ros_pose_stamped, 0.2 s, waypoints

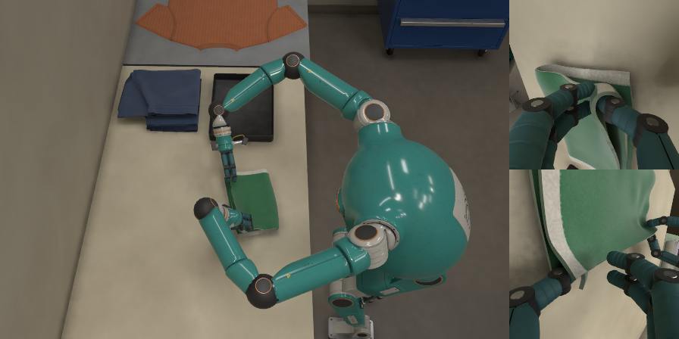R 546 -72 44, -27 72 -64, -21 61 76, 26, tips 0 -22 145, 12 21 146, -12 21 147. L 466 113 42, -44 -31 -84, 86 12 -49, 0, tips 0 8 147, 12 -7 147, -12 -7 148. Base. Camera 306 1023 1651, 8 -58 -81, -99 -14 0
right_pose: {position: {x: 0.5463, y: -0.0718, z: 0.0436}, orientation: {x: 0.155, y: -0.894, z: -0.414, w: 0.079}}
right_gripper: {position: 0.0264}
right_thumb: {thumb_x: 0.0000, thumb_y: -0.0223, thumb_z: 0.1454}
right_index: {index_x: 0.0115, index_y: 0.0213, index_z: 0.1464}
right_middle: {middle_x: -0.0115, middle_y: 0.0212, middle_z: 0.1467}
left_pose: {position: {x: 0.4665, y: 0.1125, z: 0.0421}, orientation: {x: -0.607, y: -0.744, z: 0.269, w: 0.075}}
left_gripper: {position: 0.0000}
left_thumb: {thumb_x: 0.0000, thumb_y: 0.0085, thumb_z: 0.1465}
left_index: {index_x: 0.0115, index_y: -0.0071, index_z: 0.1472}
left_middle: {middle_x: -0.0115, middle_y: -0.0067, middle_z: 0.1480}
base: {forward: 0.0000, left: 0.0000, turn_left: 0.000}

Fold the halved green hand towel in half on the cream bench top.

right_pose: {position: {x: 0.5463, y: -0.0718, z: 0.0436}, orientation: {x: 0.154, y: -0.894, z: -0.414, w: 0.079}}
right_gripper: {position: 0.0261}
right_thumb: {thumb_x: 0.0000, thumb_y: -0.0225, thumb_z: 0.1455}
right_index: {index_x: 0.0115, index_y: 0.0212, index_z: 0.1464}
right_middle: {middle_x: -0.0115, middle_y: 0.0217, middle_z: 0.1465}
left_pose: {position: {x: 0.4662, y: 0.1159, z: 0.0412}, orientation: {x: -0.609, y: -0.738, z: 0.287, w: 0.056}}
left_thumb: {thumb_x: 0.0000, thumb_y: -0.0039, thumb_z: 0.1410}
left_index: {index_x: 0.0115, index_y: 0.0018, index_z: 0.1432}
left_middle: {middle_x: -0.0115, middle_y: 0.0042, middle_z: 0.1431}
